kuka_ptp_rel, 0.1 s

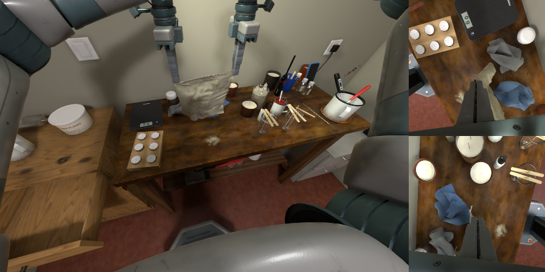R joints 128 37 -122 86 -60 86 -51, 648 -284 407, 0 1 -100, -100 -1 0, 2. L joints 108 6 -88 70 107 -99 140, 647 -40 407, -1 -1 -100, 96 -26 -1, 2. Torso joints 705. Base. Head -14 50. Camera 132 -21 672, 61 -16 -77, -25 -97 0

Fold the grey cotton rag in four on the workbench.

R: PTP_REL {A1 -0.23, A2 0.69, A3 -0.19, A4 1.92, A5 -0.64, A6 -0.96, A7 1.11}
R: GRIP(0.0)
L: PTP_REL {A1 -0.59, A2 0.55, A3 -0.12, A4 2.14, A5 -0.29, A6 0.75, A7 1.44}
L: GRIP(0.0)
